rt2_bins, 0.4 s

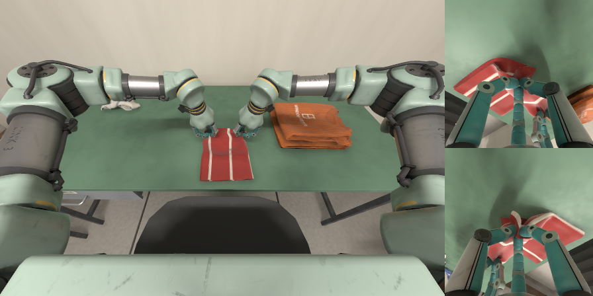R 529 -84 910, 17 18 -97, -98 -1 -17, 5, tips 0 -12 145, 7 5 145, -10 4 144. L 529 54 909, 17 -18 -97, 98 0 18, 2, tips 0 9 146, 9 -4 143, -7 -5 146. Base. Head 0 52. Camera 101 0 1362, 61 0 -79, 0 -100 0

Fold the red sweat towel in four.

0 156 129 107 124 141 128 198 128 128 128 128 128 128 128 128 128 156 128 108 132 141 128 188 128 128 128 128 128 128 128 128 128 128 128 128 128 128
